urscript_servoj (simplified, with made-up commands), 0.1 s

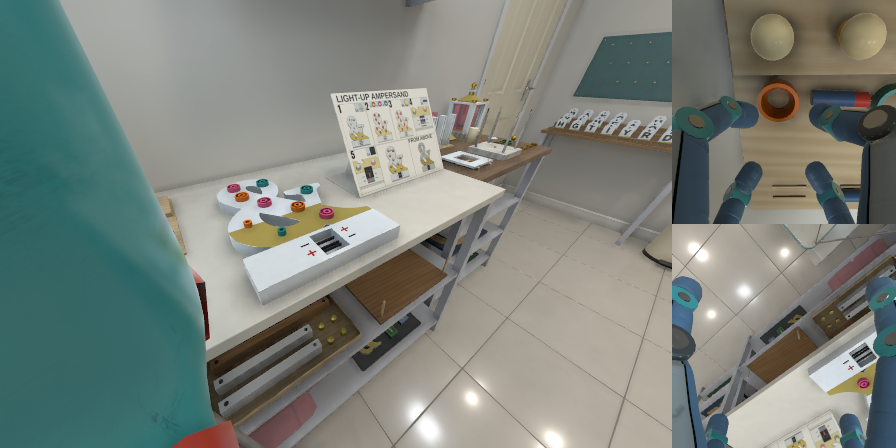R joints 99 16 -53 88 98 -109 5, 350 47 383, 0 0 -100, 0 100 0, 126, tips 0 -73 123, 72 0 123, 0 72 123, -72 0 123. L joints -55 28 65 91 -118 92 -24, -146 690 67, 0 0 -100, 73 68 0, 49, tips 0 31 123, 31 0 123, 0 -32 123, -31 0 123. Torso joints 526. Base. Head 52 34. Camera 130 69 318, 51 65 -57, 78 -62 0
right: servoj([1.7327, 0.2719, -0.9312, 1.5402, 1.7087, -1.9036, 0.0914])
right: rq_move(0)
right: set_thumb([0.000, -0.073, 0.123])
right: set_index([0.072, 0.000, 0.123])
right: set_middle([0.000, 0.072, 0.123])
right: set_ring([-0.072, 0.000, 0.123])
left: servoj([-0.9633, 0.4860, 1.1396, 1.5921, -2.0665, 1.6017, -0.4198])
left: rq_move(155)
left: set_thumb([0.000, 0.031, 0.123])
left: set_index([0.031, 0.000, 0.123])
left: set_middle([0.000, -0.032, 0.123])
left: set_ring([-0.031, 0.000, 0.123])
set_torso([0.526])
set_base([0.000, 0.000, 0.0000])
set_head([0.8998, 0.6004])

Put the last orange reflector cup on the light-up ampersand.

right: servoj([1.7310, 0.2719, -0.9326, 1.5410, 1.7071, -1.9023, 0.0911])
left: servoj([-0.9607, 0.4838, 1.1431, 1.5683, -2.0751, 1.5932, -0.4436])
left: rq_move(156)
set_torso([0.527])
set_head([0.8977, 0.5974])
